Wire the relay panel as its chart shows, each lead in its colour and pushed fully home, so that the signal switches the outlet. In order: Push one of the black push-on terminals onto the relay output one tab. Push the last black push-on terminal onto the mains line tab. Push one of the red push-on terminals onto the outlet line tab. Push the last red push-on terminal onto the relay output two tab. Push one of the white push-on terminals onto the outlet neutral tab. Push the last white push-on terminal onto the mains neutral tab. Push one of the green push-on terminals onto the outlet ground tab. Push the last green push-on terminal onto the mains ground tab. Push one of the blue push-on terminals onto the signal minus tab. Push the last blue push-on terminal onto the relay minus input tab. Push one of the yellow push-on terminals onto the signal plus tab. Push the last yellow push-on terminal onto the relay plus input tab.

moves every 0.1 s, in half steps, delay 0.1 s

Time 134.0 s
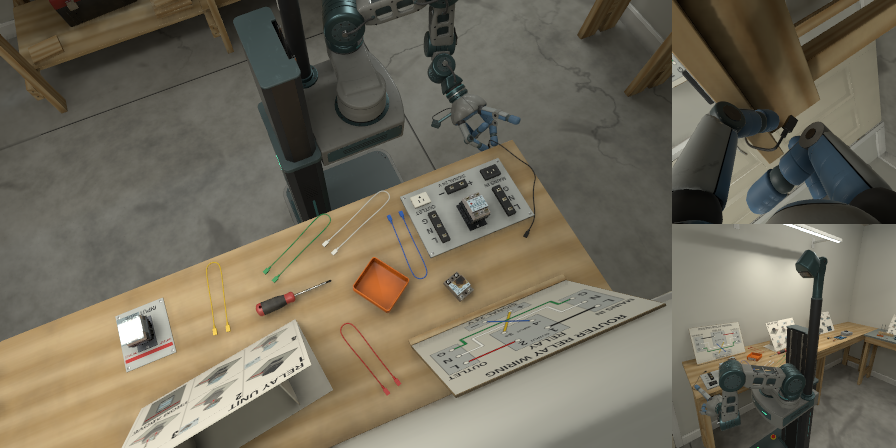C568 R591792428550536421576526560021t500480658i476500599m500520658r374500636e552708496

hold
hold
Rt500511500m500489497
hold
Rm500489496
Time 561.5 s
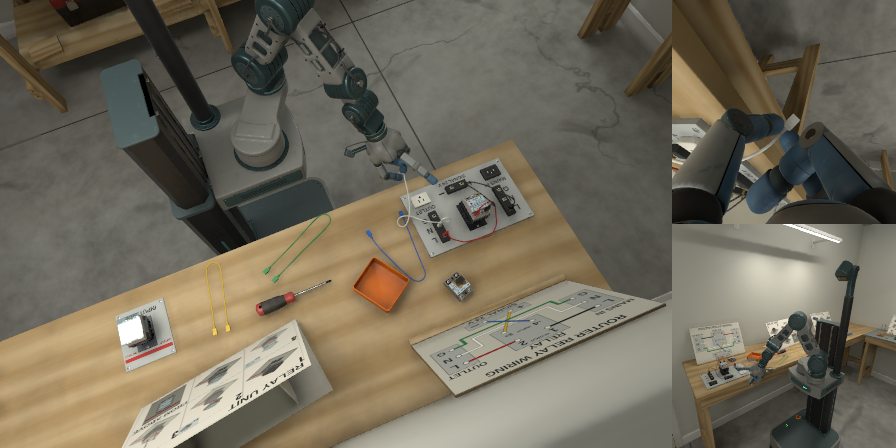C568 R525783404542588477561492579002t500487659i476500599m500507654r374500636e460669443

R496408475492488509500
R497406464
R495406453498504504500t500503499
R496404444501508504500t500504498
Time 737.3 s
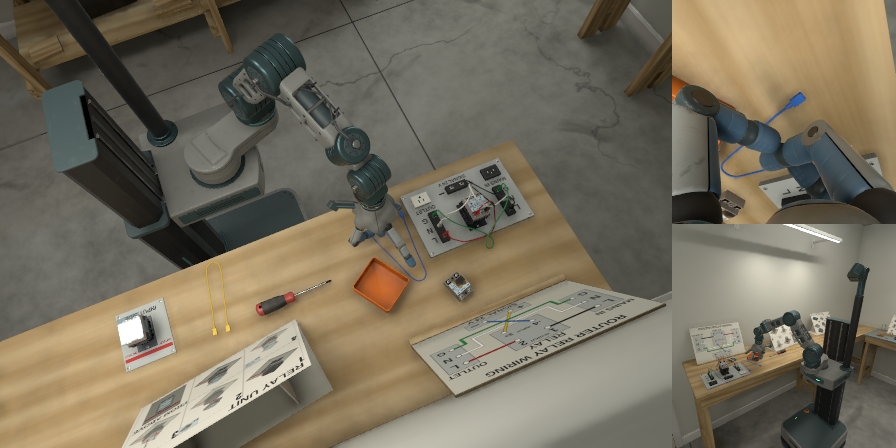C568 R506772354507599490577500564016t500483628i481500631m500517628r374500636e456675406

Ri497500493
Ri497500494
Ri498500494
Ri498500494
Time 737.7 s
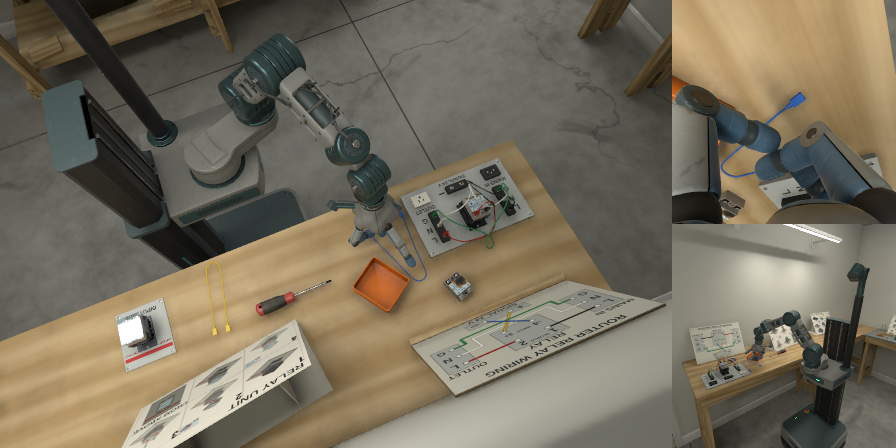C568 R506772354507599490577500564016t500483628i477500624m500517628r374500636e456675406

R500502500i499500495
R497508502502500499500i499500495
R494516505i499500495
R488528507i499500495
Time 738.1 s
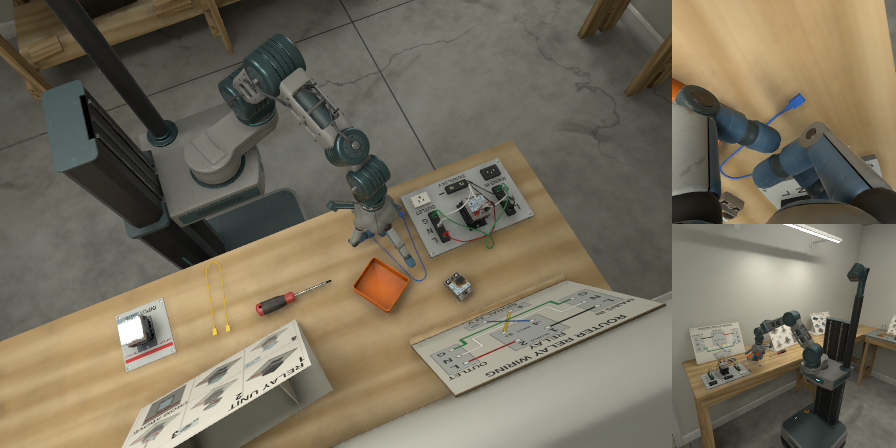C568 R506774354508599491577500564015t500483628i476500618m500517628r374500636e456675406

R483538511i500500495
R482542509i500500495
R486540508i500500495
R491534505i500500495
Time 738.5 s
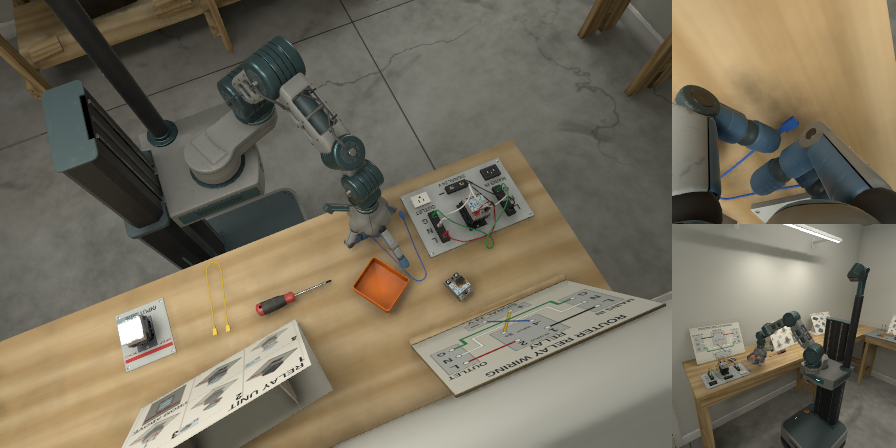C568 R503781356508599491577499564015t500483628i476500612m500517628r374500636e456676405

R494526502i500500495
R498518501i500500495
R500512500i500500495
Ri500500495
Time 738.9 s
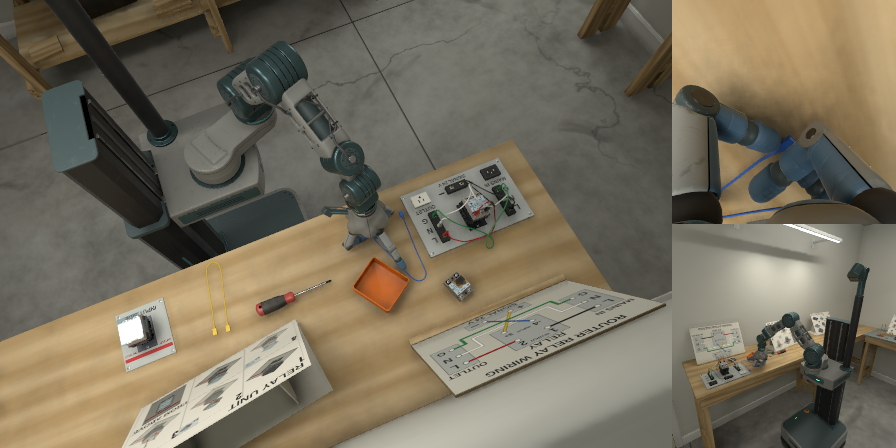C568 R502787356508599491577499564015t500483628i476500606m500517628r374500636e457678404

Ri501500495
Ri501500495
Ri501500496
hold
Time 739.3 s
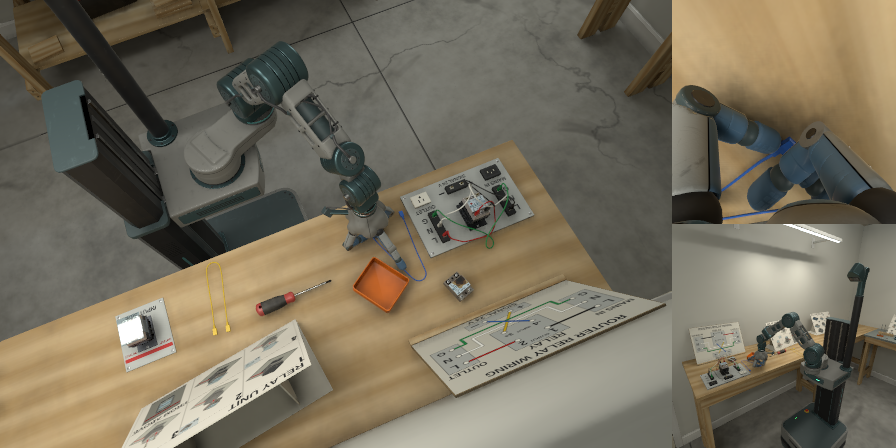C568 R502787356508599491577499564015t500483627i476500600m500517628r374500636e457678404

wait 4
Rt500498504m500498501
Rt500499503
Rt500503502
Rm500498501
hold
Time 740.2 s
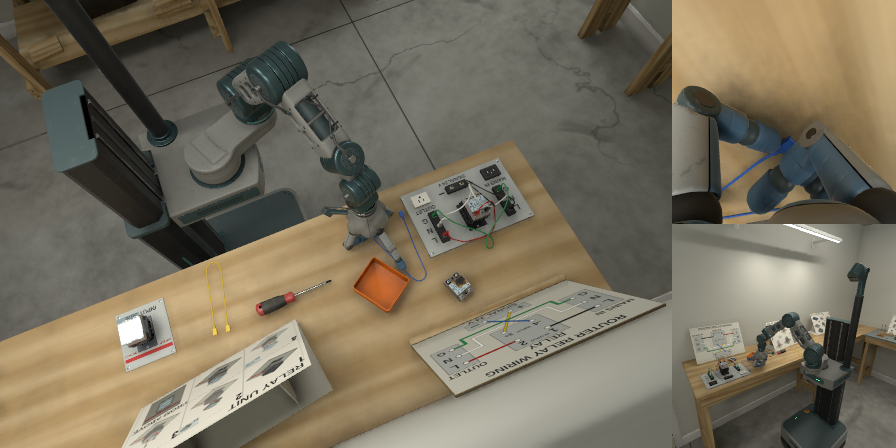C568 R502787356508599491577500563013t500484629i477500598m500515628r374500636e457678404

Rt500503502m500498501
Rm500498501
Rt500503501
Rt500503501m500498500
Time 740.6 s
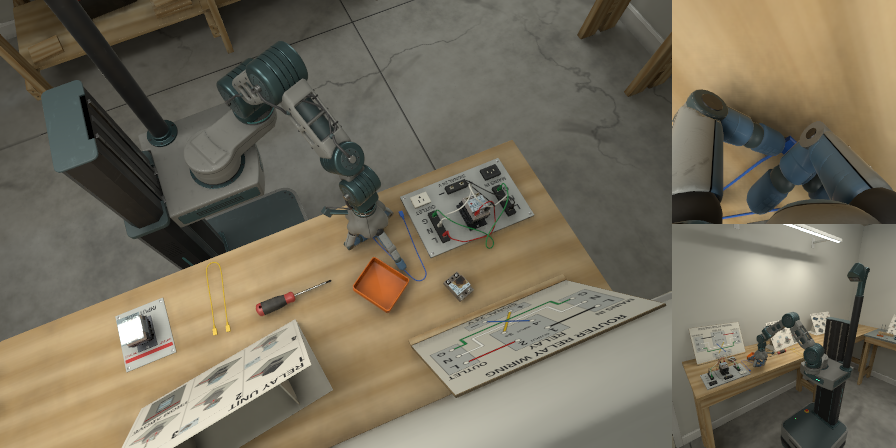C568 R502787356508599491577500563006t500488629i477500598m500513629r374500636e457678404

Rt500503501m500498500
Rt500503501
Rt500503501m500498500
Rt500503501
R502506503500500500500
hold
R502506503
Rm500497499
R502504503
R502502503
R502502503
